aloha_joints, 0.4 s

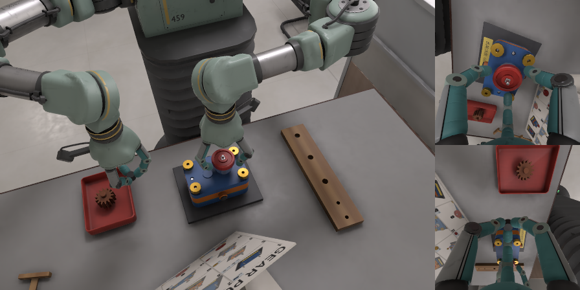R joints 106 51 -106 114 -113 99 61, 450 -256 169, 0 0 -100, -86 50 0, 12, tips 0 -13 146, 12 8 146, -13 8 146. L joints 92 7 -93 96 -122 105 104, 450 -43 133, 0 0 -100, 66 75 0, 64, tips 0 40 146, 35 -20 146, -35 -20 146. Torso joints 332. Base. Camera 864 -162 763, -57 15 -80, 31 95 -5
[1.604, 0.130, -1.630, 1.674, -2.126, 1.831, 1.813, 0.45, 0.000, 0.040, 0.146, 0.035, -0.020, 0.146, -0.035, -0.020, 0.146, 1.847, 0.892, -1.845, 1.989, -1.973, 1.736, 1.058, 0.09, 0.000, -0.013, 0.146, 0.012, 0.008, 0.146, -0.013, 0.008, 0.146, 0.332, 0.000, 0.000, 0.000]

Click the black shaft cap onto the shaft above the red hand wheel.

[1.711, 0.354, -1.586, 1.882, -2.050, 1.897, 1.763, 0.47, 0.000, 0.041, 0.146, 0.036, -0.020, 0.146, -0.036, -0.020, 0.146, 1.828, 0.753, -1.791, 1.990, -1.960, 1.749, 1.195, 0.00, 0.000, -0.001, 0.140, -0.006, 0.001, 0.136, 0.005, -0.001, 0.135, 0.333, 0.000, 0.000, 0.000]
